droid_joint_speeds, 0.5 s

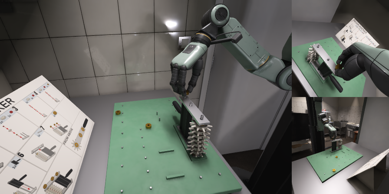R joints 11 0 131 23 -100 -30, 490 18 206, 0 0 -100, 87 49 0, 17, tips 20 38 149, 31 75 150, 8 74 150, -14 51 67. Torso joints 816. Base. Camera 631 481 422, 2 -89 -46, -100 0 -4

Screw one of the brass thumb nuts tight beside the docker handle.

[0.00, -0.04, -0.04, 0.00, 0.08, -0.03, 0.98, 0.000, 0.000, 0.000, 0.000, 0.000, 0.000, 0.000, 0.000, 0.000, 0.000, 0.000, 0.000, 0.000, 0.000, 0.000, 0.000]
